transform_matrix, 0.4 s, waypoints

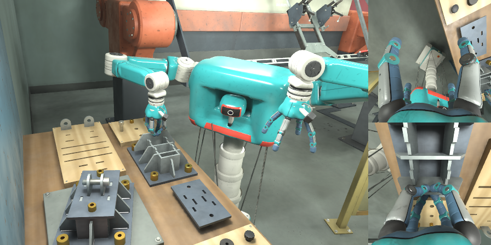R 367 -209 81, -1 0 -100, 22 -98 0, 5, tips 0 -9 123, 9 0 122, 0 10 123, -9 0 123. L 420 287 242, 0 0 -100, 98 -22 0, 126, tips 0 73 123, 73 0 123, 0 -73 123, -73 0 123. Base. Camera 1209 378 616, -79 -43 -43, -51 86 7
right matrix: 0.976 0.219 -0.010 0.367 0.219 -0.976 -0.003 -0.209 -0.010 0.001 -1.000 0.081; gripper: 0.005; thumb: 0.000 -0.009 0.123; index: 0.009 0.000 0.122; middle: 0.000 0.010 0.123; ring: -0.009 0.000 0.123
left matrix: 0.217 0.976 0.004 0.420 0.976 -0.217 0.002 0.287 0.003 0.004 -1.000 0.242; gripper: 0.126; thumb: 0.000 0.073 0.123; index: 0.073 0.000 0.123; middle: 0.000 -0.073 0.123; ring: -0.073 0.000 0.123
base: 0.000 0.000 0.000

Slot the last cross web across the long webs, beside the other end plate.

right matrix: 0.976 0.219 -0.009 0.366 0.219 -0.976 -0.003 -0.209 -0.010 0.001 -1.000 0.072; gripper: 0.000; thumb: -0.001 0.013 0.108; index: -0.021 0.000 0.096; middle: -0.002 -0.022 0.097; ring: 0.022 0.000 0.098
left matrix: 0.217 0.976 0.005 0.419 0.976 -0.217 0.002 0.287 0.003 0.005 -1.000 0.242
